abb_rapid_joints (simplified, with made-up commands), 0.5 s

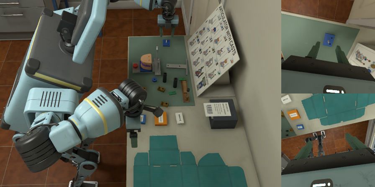R joints 25 127 28 119 132 -87 40, 376 -327 278, 0 0 -100, 0 -100 0, 110. L joints 134 59 -109 82 -82 84 -72, 562 438 66, -1 0 -100, 100 -6 -1, 52. Torso joints 342. Base. Camera 397 -911 1206, 0 63 -78, 100 -2 -1
T_ROB_R: MoveAbsJ [25.4,127.4,28.4,119.3,131.6,-87.1,39.8], v10, fine, tool0;
T_ROB_R: g_MoveTo 110.0;
T_ROB_L: MoveAbsJ [134.3,58.8,-108.6,81.7,-82.1,84.1,-72.0], v10, fine, tool0;
T_ROB_L: g_MoveTo 52.1;
Set_torso [342.2];
Set_base [0.0,0.0,0.0];

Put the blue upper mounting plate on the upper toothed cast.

T_ROB_R: MoveAbsJ [25.4,127.4,28.4,119.2,131.6,-87.1,39.8], v10, fine, tool0;
T_ROB_L: MoveAbsJ [132.7,58.7,-108.7,81.5,-82.9,82.2,-72.0], v30, fine, tool0;
Set_base [0.0,0.1,0.0];
